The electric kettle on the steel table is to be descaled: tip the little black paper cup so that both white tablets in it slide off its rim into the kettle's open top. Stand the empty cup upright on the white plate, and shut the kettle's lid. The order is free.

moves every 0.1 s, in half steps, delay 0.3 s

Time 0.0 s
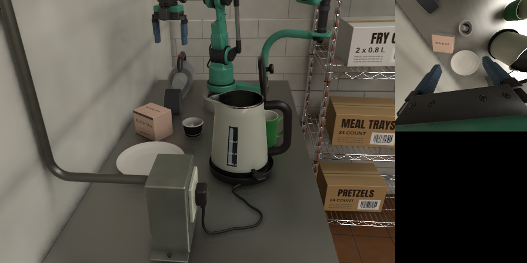C529 R481566507500600500590500457076

hold
R500508500498494500500
R501520502496486499500
R503534503493476496500
R503544503491470496500
R506550501491466496500
R508552500488466497500
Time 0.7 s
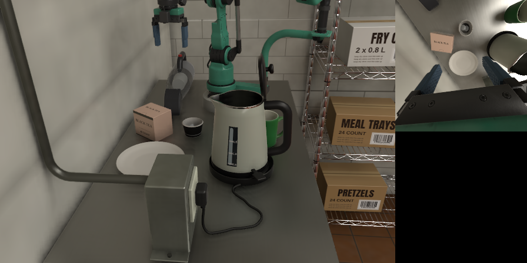C529 R481572507502600496595497469076

R511554499488466497500
R511554499489466495500
R513554497489464495500
R515554498489464495500
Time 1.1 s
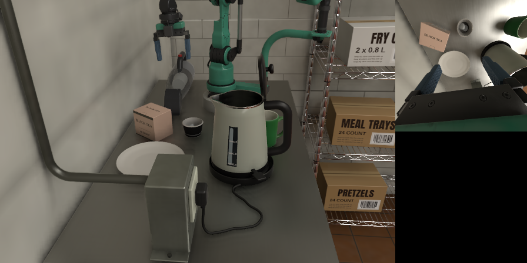C529 R483583507506599489600493494076

R517554498488464497500
R516554500488466497500
R514552501488466497500
R514552503491466496500
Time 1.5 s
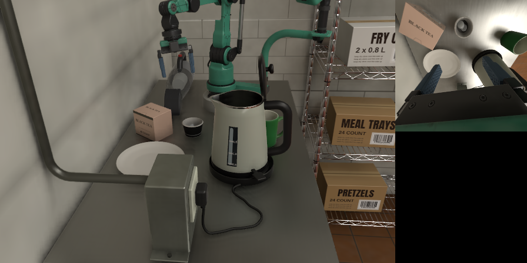C529 R486593507512598484598491518076

R513552507491466496500
R512552511488466497500
R506550516488466497500
R503550519488464497500
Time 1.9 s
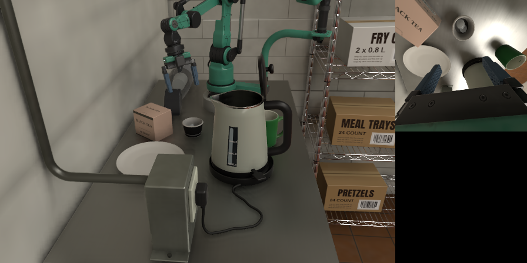C529 R489604507519596481590490542076

R501548521488464497500
R498548524488464497500
R496544526488466497500
R493542527488466497500
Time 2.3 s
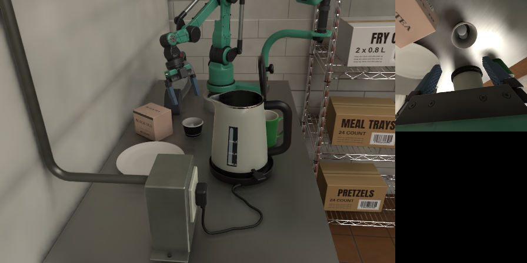C529 R490616512528593478574494567076

R493536521490468498500
R495528513492474500500
R499518506494482501500
hold
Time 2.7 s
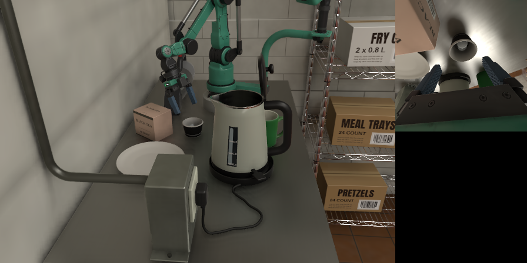C529 R489624516535591478558498581076

hold
R500502500
R502512499
R505522497
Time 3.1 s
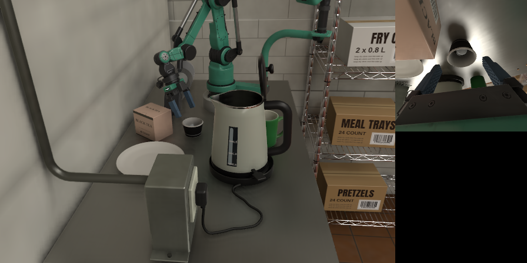C529 R489626517536591478551500586076

R510534494
R514540493500500500497
R519538490
R519532488
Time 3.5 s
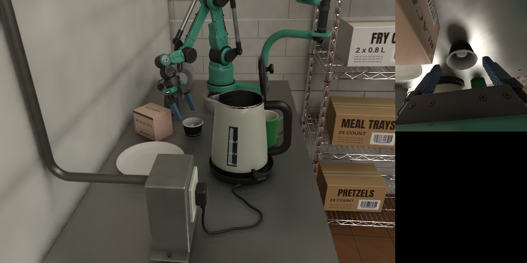C529 R490631516536591478552500586076

R519522488500500500496
R517514488
R512506493500500500497
hold
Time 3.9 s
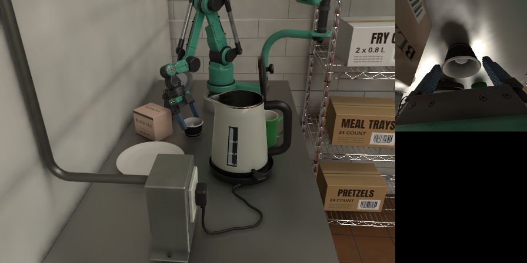C529 R494638514536591478552500586072

R500500500500500500497
R500500500
hold
hold
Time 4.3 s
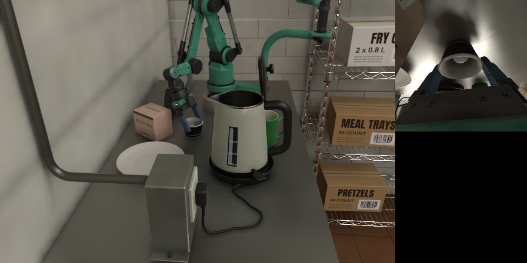C529 R495638513536591478552500586067

hold
R501484496500498500500
R504468491500496500500
R510456478500490500500
R512448466500484502500
R516444459497478503500
R517442457497476505500
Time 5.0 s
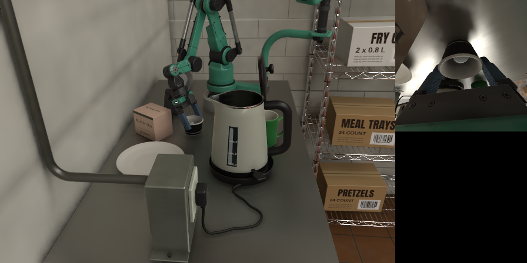C529 R496633511537591479548500587067

R514440458496476507500
R513436462494478509500
R513432464494478509500
R512430466491478510500
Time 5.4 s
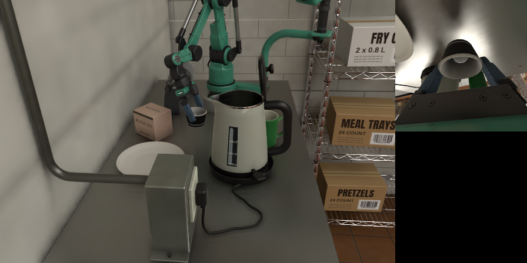C529 R500620502536592484533503594067

R512426466489480512500
R512426466488482514500
R515424463486482515500
R519422457484482517500
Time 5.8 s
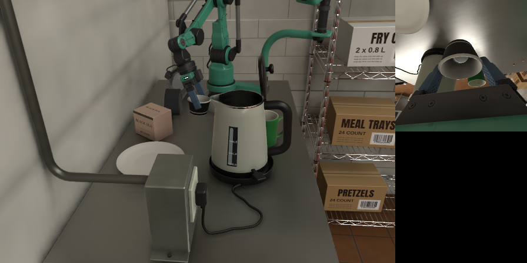C529 R502607496532593484519510598067

R525422450479482519500
R531426440476484523500
R536440431473486524500
R539456423471488524500
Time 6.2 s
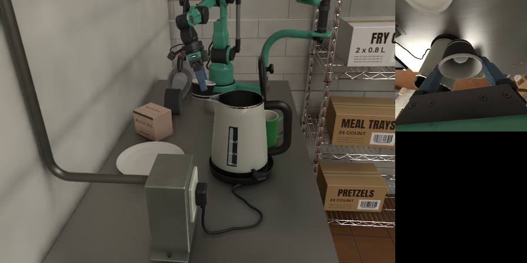C529 R506589486522595476502524597067

R545472418470490523500
R548482413470492523500
R540492421472494520500
R533498434478494515500
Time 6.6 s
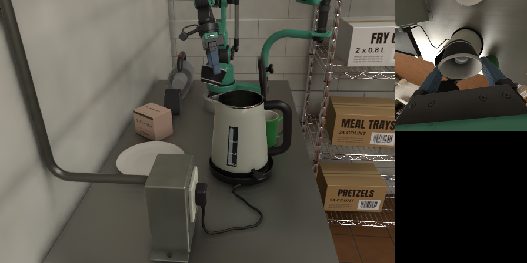C529 R514579473510592461489540591067

R520500460485496509500
hold
hold
hold
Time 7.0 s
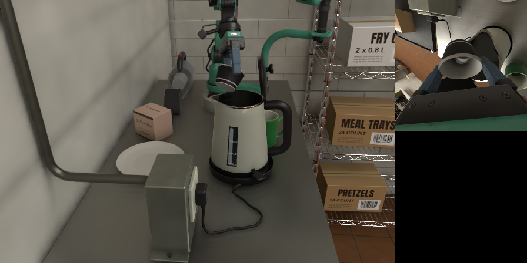C529 R522578457501584445479554582067

R500500500
R500500500498500501500
R500500500490500508500
R500502500482500514500
R498502500475500517500
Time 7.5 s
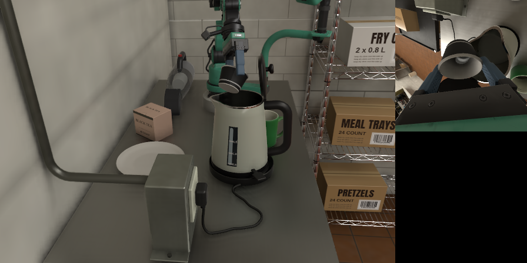C529 R522578457500583444478555581067

R498502500472500520500
R500504500472500522500
R500504500472500522500
R500502500470500521500
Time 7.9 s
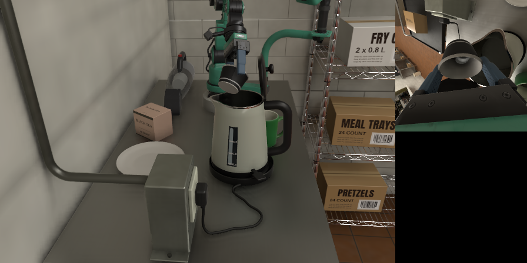C529 R522578457493574433473563573067

R500502500470500521500
R500502500470500520500
R499500498470500521500
R499500498470500521500
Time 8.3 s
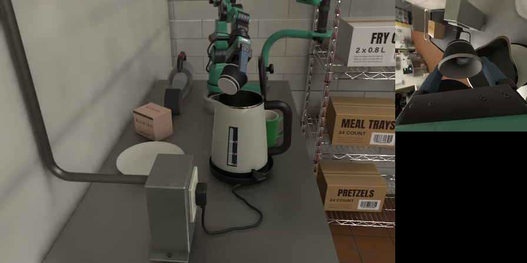C529 R522579457482554418461573556067

R500498500472500522500
R498496500470502521500
R499496498470500521500
R499498498472500522500
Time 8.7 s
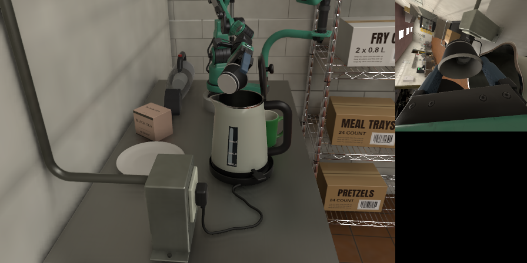C529 R522579457476534409451577542067

R500496500474500520500
R500496500475500519500
R500498500478500515500
R499498498480500514500
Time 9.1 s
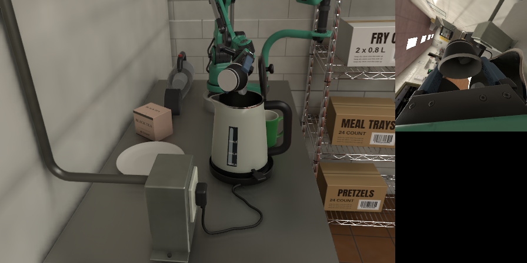C529 R522578456472510404439575525067

R499498498485500513500
R498500500487500511500
R500500500490500508500
hold
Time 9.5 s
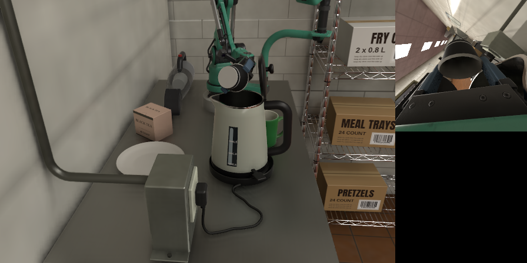C529 R522578456472492404431571514067

R500500500498500501500
hold
hold
hold
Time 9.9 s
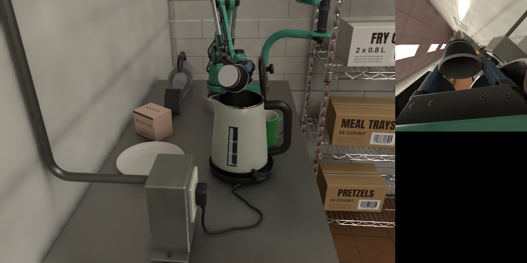C529 R522578456473485405428569510067

hold
hold
hold
hold
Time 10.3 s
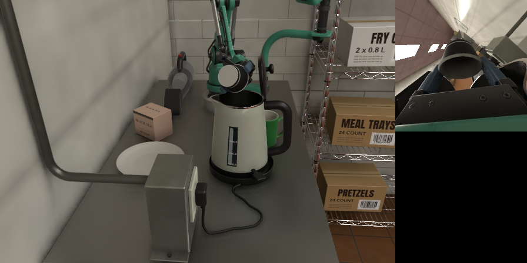C529 R522578456473484405428569509067

hold
hold
R490496500508506492500
R480494499517512482500
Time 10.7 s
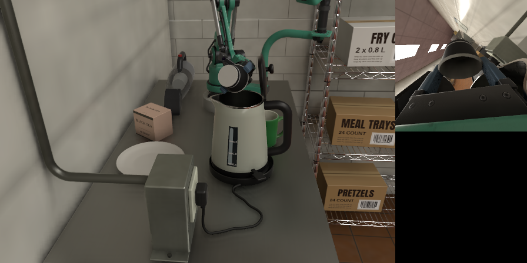C529 R522578456473484405428569509067

R469494499520514476500
R464498497521514474500
R456502495521514472500
R452506492522512470500
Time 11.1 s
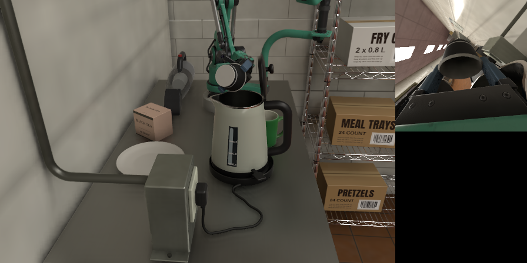C529 R518577456466497406437575521067

R449512491522512468500
R449518491520512468500
R447526489520512468500
R447530489520510468500
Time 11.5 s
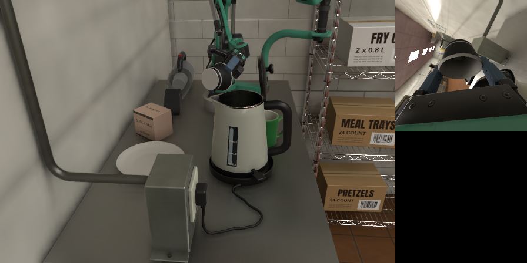C529 R510578455460517410453581536067

R449536490520510468500
R450542492520510468500
R452548494520508468500
R453552497518508467500
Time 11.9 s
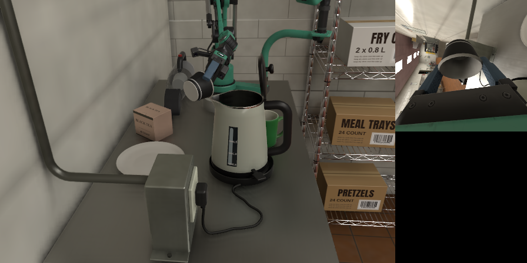C529 R498583452459540418475582552067

R457554500518508467500
R460556505520508468500
R461556507520508468500
R462556511521506466500
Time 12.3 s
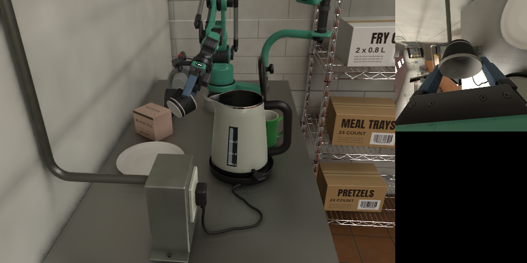C529 R488593451466560427498577564067

R466556514521506466500
R469554517520506468500
R470552521520506468500
R471548524521506466500
